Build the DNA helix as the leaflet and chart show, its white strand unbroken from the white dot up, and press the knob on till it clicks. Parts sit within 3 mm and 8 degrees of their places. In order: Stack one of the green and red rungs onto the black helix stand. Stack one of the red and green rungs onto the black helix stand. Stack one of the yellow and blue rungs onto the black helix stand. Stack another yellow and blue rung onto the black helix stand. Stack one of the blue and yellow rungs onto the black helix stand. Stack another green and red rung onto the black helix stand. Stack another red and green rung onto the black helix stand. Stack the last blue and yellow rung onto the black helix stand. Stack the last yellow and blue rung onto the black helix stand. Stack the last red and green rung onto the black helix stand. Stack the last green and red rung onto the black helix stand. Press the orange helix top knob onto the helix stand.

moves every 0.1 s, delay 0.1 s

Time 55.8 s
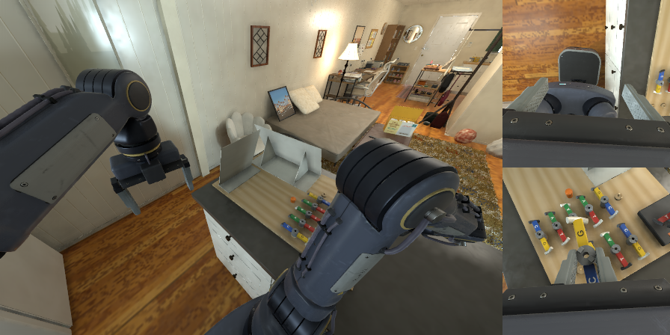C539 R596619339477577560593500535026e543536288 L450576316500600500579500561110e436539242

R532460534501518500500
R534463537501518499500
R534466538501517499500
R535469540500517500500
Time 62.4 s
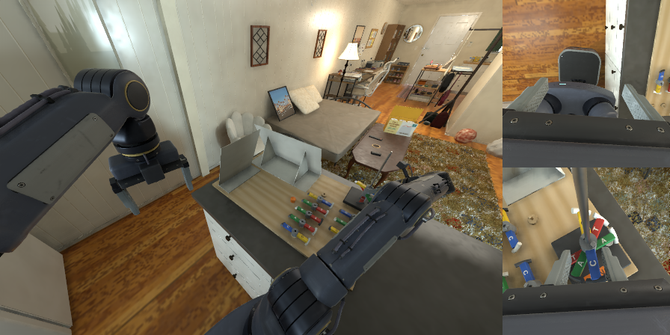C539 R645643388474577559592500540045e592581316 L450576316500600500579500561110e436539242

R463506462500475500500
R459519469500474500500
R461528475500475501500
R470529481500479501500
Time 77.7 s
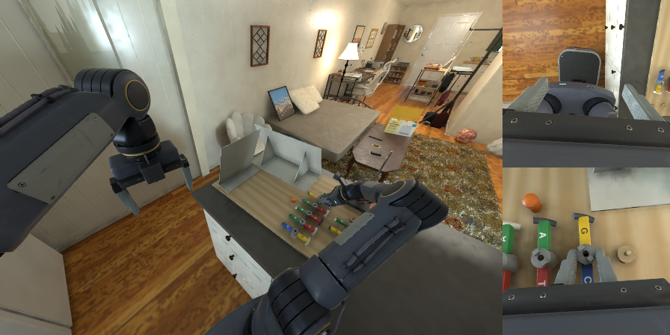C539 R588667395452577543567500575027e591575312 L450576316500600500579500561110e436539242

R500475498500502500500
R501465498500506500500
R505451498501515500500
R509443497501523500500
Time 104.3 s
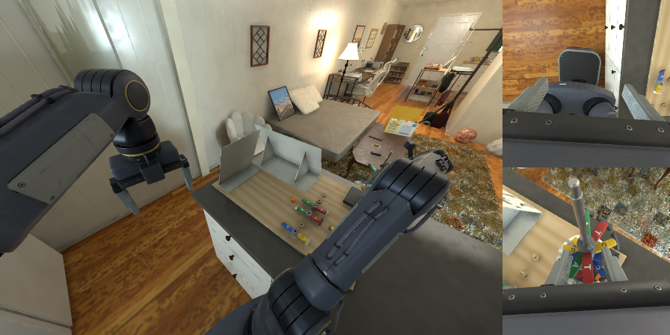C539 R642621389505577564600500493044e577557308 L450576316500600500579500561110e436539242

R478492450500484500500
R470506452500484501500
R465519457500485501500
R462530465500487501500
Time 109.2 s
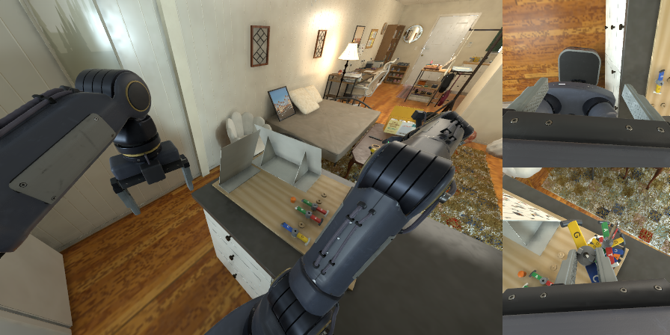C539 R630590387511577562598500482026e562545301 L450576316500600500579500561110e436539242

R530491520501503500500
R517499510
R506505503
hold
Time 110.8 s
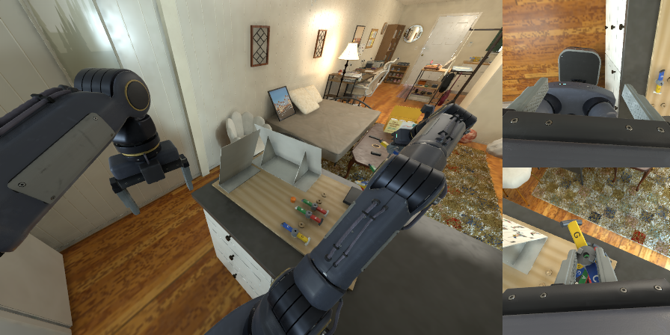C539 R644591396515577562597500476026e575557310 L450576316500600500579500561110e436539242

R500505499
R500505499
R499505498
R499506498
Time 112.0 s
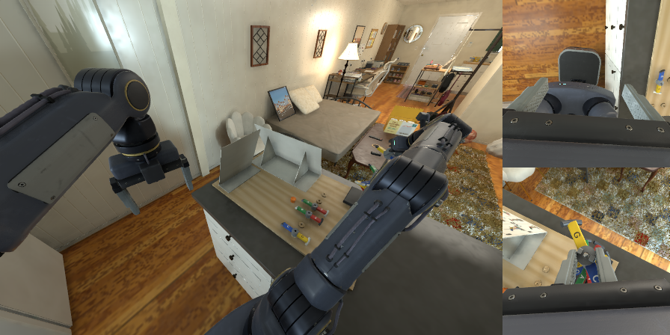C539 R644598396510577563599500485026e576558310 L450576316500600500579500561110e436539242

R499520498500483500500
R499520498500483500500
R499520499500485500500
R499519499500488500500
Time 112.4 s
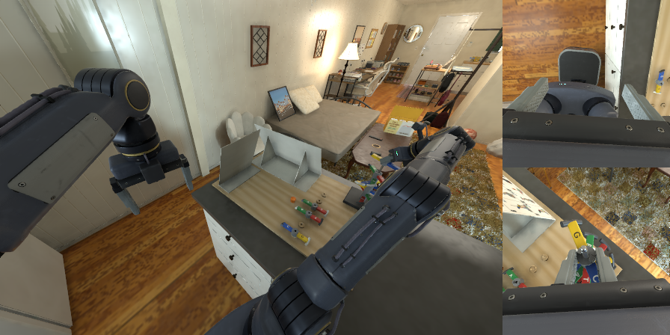C539 R643607396494577564600500510026e584565310 L450576316500600500579500561110e436539242

R499518499500493500500
R500516499
R500512499
R500509499
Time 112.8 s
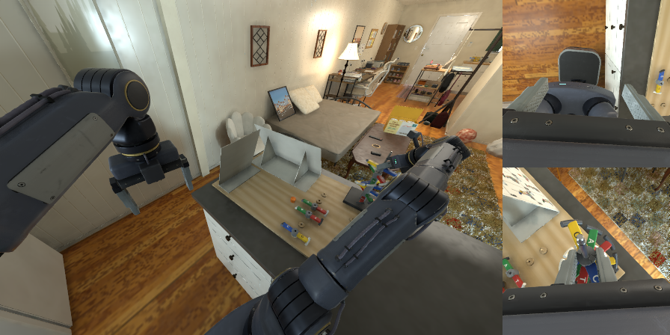C539 R643615396488577563598500519026e587570312 L450576316500600500579500561110e436539242

R500505499
R500504499
R500502499
hold
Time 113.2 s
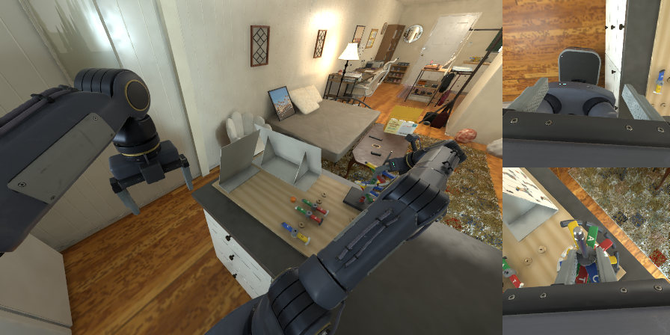C539 R643617396488577563598500518026e588570312 L450576316500600500579500561110e436539242

hold
R499500499500500500518
hold
hold
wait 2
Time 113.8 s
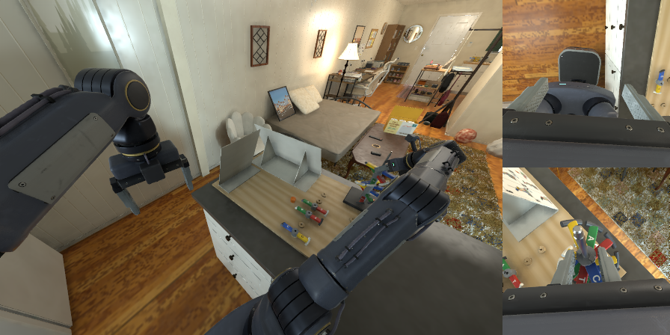C539 R643618396488577563598500518040e588570311 L450576316500600500579500561110e436539242

hold
R500495494
R502490486
R500485478498503499500
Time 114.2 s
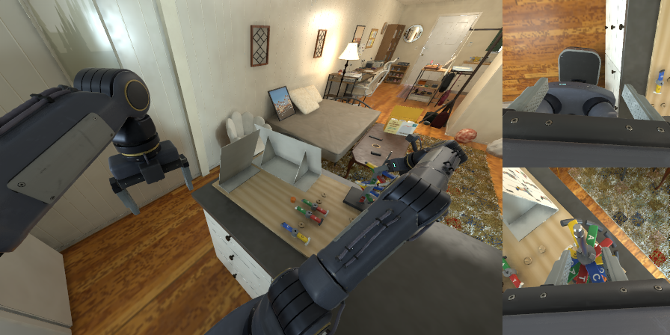C539 R643617395488577563598500518044e587570311 L450576316500600500579500561110e436539242

R493484472493509499500
R481487469488514499500
R470493470485519500500
R463498471483522501500
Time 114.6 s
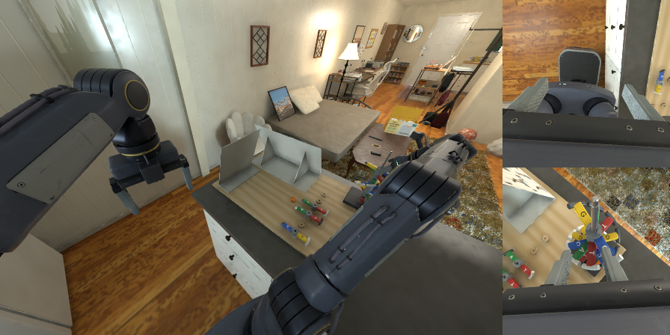C539 R639611383498584554600500503044e579558306 L450576316500600500579500561110e436539242

R458502471483523502500
R457505472484523503500
R455506473485524504500
R453509475486525505500
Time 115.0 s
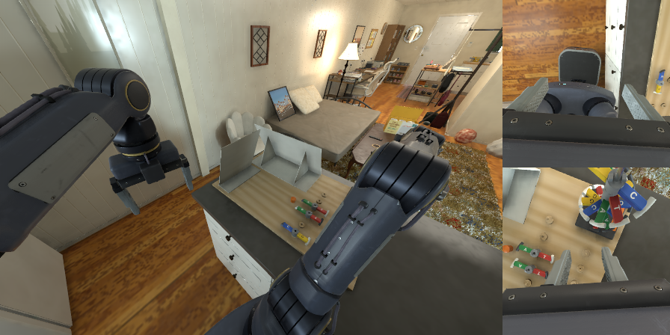C539 R621613372510595531595500469044e561544301 L450576316500600500579500561110e436539242

R450511476489526506500
R449514477492527506500
R448516478494527505500
R448519480497527503500
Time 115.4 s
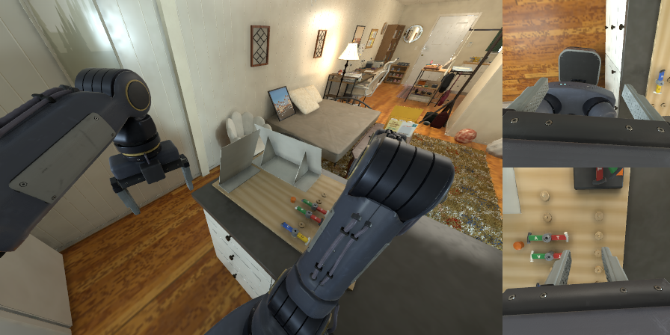C539 R600619362511599513576500435044e551539294 L450576316500600500579500561110e436539242

R448522481500528500500
R449523483502529498500e482494483
R452524486503528495500e485495488
R456525488503527492500e490497494
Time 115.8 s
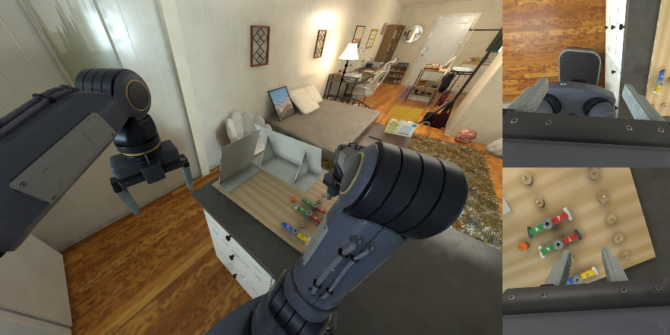C539 R578628355517598507543499410044e543536286 L450576316500600500579500561110e436539242

R461524491503524490500e498500502
R464524492502524488500
R469523494502522488500
R471522495501521487500
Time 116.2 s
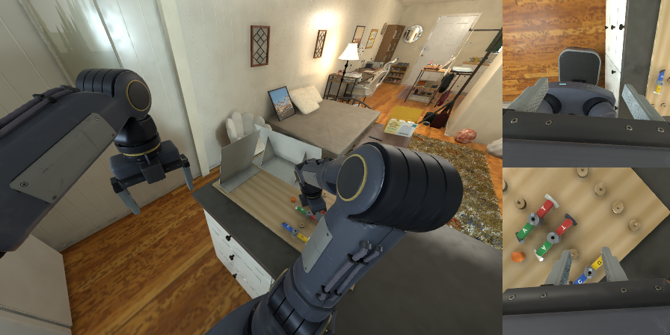C539 R562639351534594501509498400044e543536287 L450576316500600500579500561110e437539242

R472523496500521486500
R474524499500521485500
R477523500499520485500
R481520498498517487500
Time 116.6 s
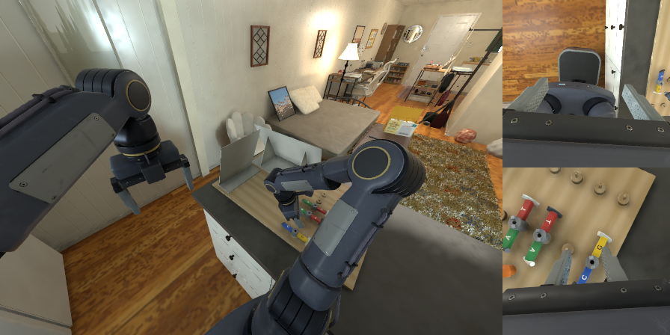C539 R550650350552585488479499402044e561548309 L450576316500600500579500561110e436539242

R487514496498512491500
R492509496498507494500
R497504497499504497500
R499501499
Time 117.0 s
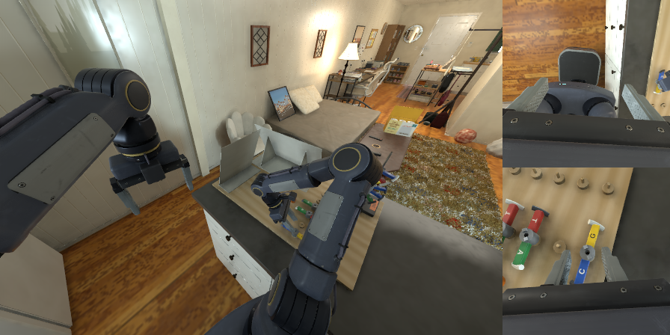C539 R545655349559577476464500407044e562561328 L450576316500600500579500561110e436539242

hold
R500499499500500500500
R500500498
R503507496
R508516495
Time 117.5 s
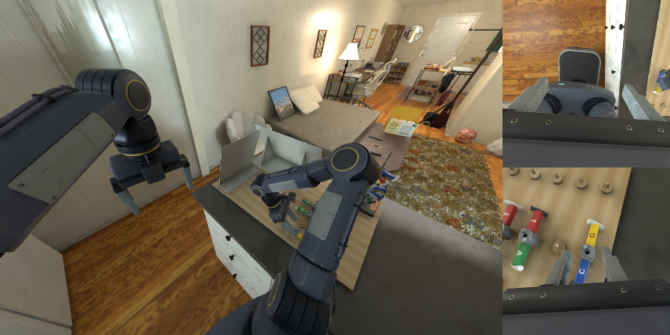C539 R545656349560577476463500407044e562562330 L450576316500600500579500561110e437539242

R508520495e495504507
R505518496e487499507
R501512498e487498505
R500507498500500500460e491499504
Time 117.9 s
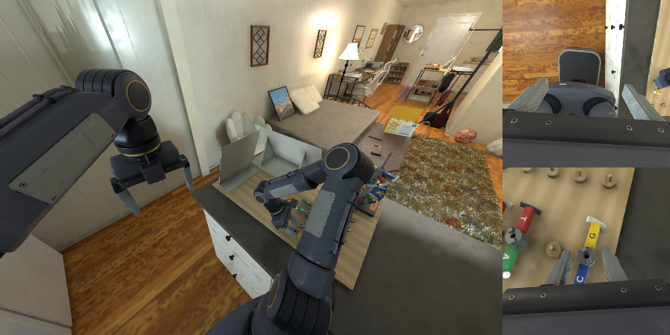C539 R548664348560576476463500407044e560563332 L450576316500600500579500561110e436539242

R500503499500500500460e495500502
R500501499500500500460
R500500499500500500460
hold
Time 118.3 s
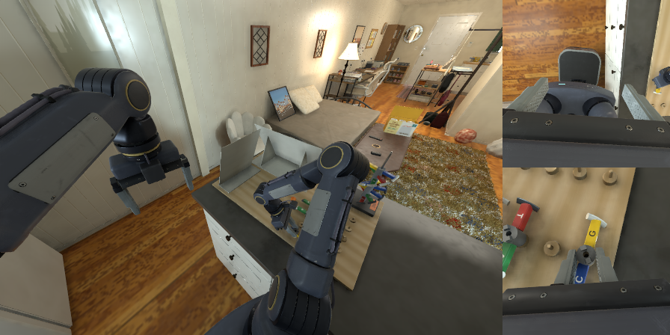C539 R548666348560576476463499407027e557563333 L450576316500600500579500561110e436539242

hold
R500498498
R500494498
R500488498
R501477499501499500500
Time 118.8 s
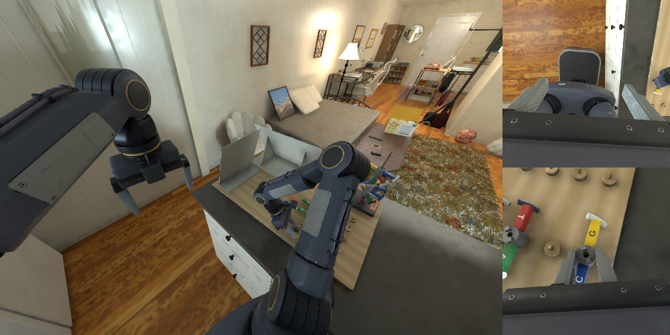C539 R548664348560576476463499407027e557562332 L450576316500600500579500561110e436539242

R502465499500497500500
R511453501500494500500
R521445502500491500500
R530442505500490500500
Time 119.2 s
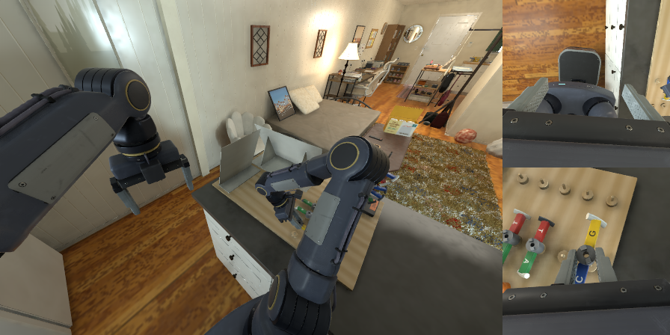C539 R552648348561577480469500405026e557553321 L450576316500600500579500561110e437539242

R534445508500489499500
R538449511500490499500
R541450514500490499500
R544453516500491499500
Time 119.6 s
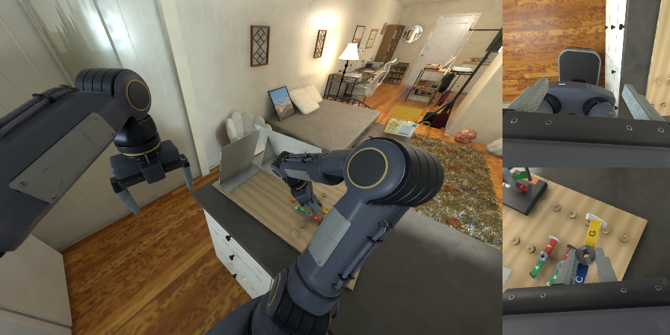C539 R567626353563577489484500401026e552540298 L450576316500600500579500561110e437539242

R546456517500491499500
R547460519500492499500
R548463521500492500500
R550466523500492500500
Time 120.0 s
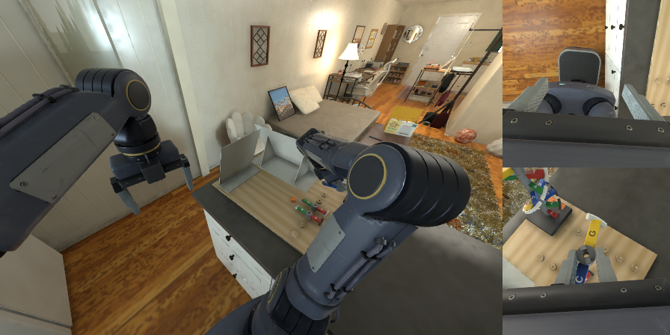C539 R586608362564577497496500400026e548537289 L450576316500600500579500561110e437539242

R551468525500492499500
R552471526500492499500
R552475528501492499500
R553478529501492499500
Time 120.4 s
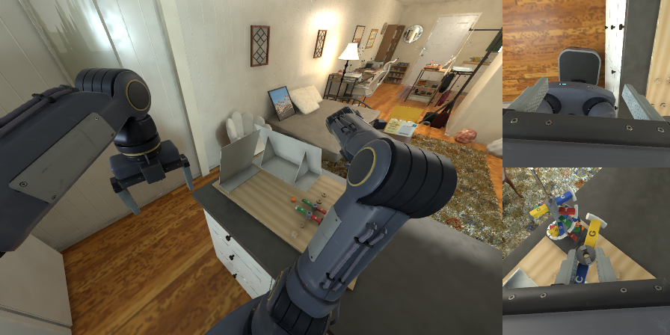C539 R608595373564577504507499400026e551539294 L450576316500600500579500561110e436539242

R553480530500491500500e525518529
R554484531500491500500
R554488531501492499500
R545494529501493499500
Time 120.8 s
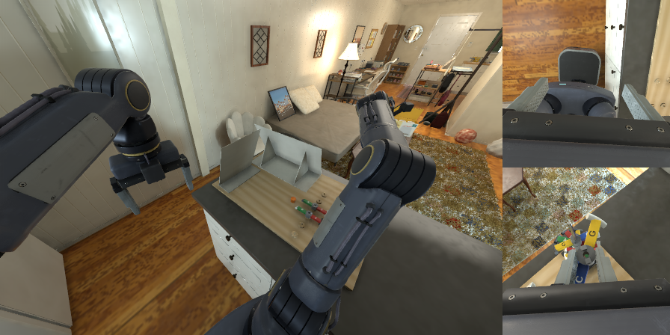C539 R631587387563577512520499402026e560546306 L450576316500600500579500561110e436539242

R535498522500494499500
R521503513500496500500
R507508505501498500500
R500506500
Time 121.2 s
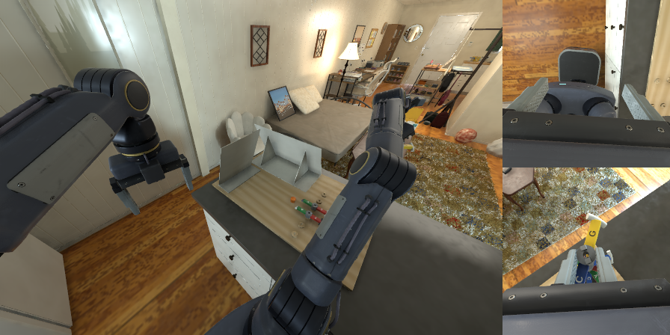C539 R644587395562577517527500404026e569558318 L450576316500600500579500561110e436539241

hold
R500500499
hold
hold
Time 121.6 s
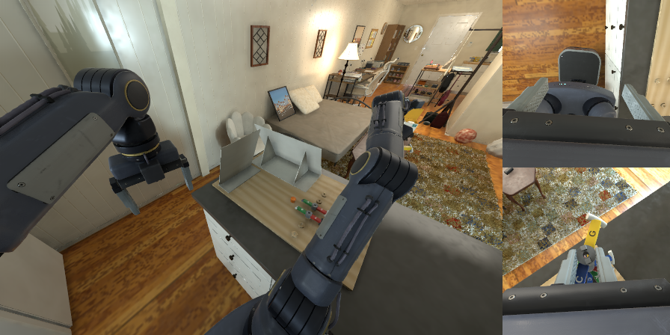C539 R644588395562576517527500404026e569558318 L450576316500600500579500561110e436539242

R498500498
R498501498500501500500
R499502498
R499503499
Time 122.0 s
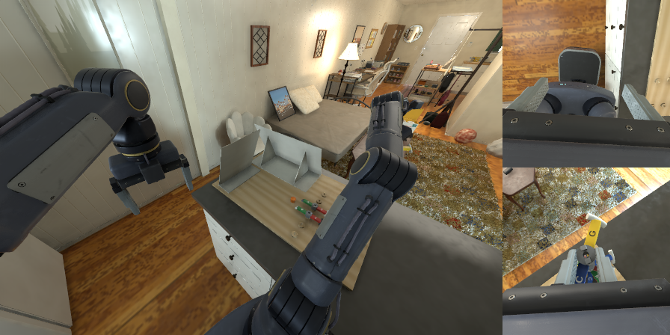C539 R644589395562577517526500403026e569558318 L450576316500600500579500561110e436539242

R500504498
R500504498
R500504498
R499503498
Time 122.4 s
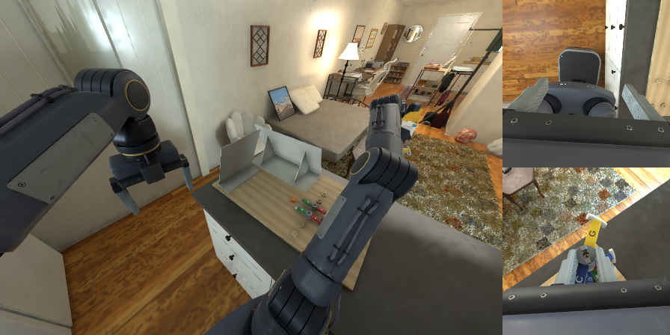C539 R644591396562577517526500403026e569558318 L450576316500600500579500561110e436539242

R499504498
R500504498
R500504498
R500504498
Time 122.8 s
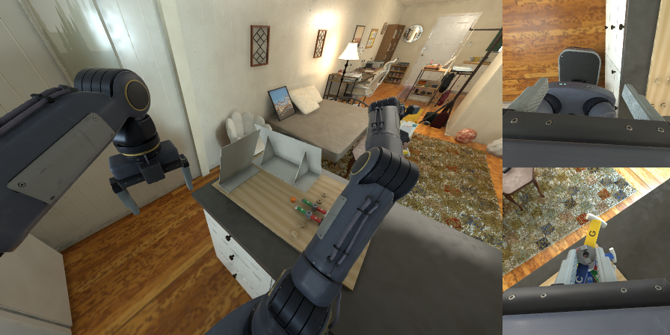C539 R644593395562577517526500403026e569557317 L450576316500600500579500561110e436539242

R499505499
R499507499
R500499499500500500500
R500499499499500501500
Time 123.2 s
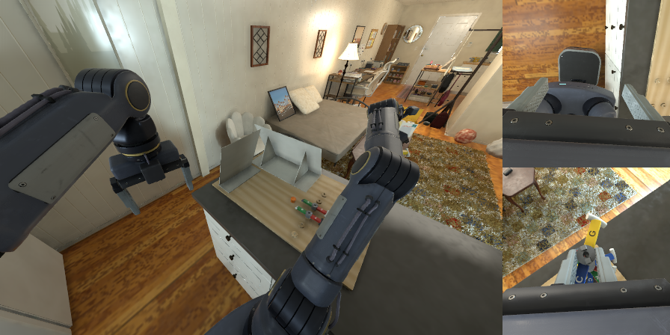C539 R644593396563575517526500403026e569557317 L450576316500600500579500561110e436539242

hold
hold
hold
hold
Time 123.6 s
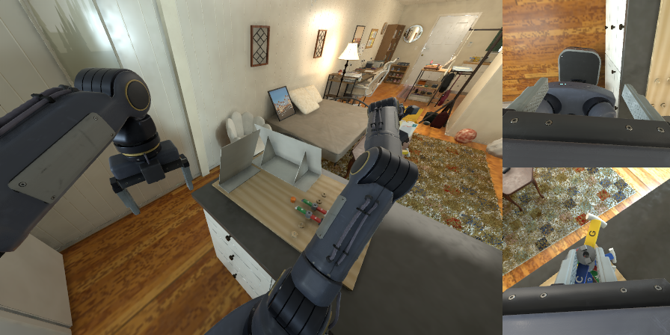C539 R644593396563576516526499403026e569557318 L450576316500600500579500561110e436539242

hold
R499499498500500501500
R500498498
R501497498
hold
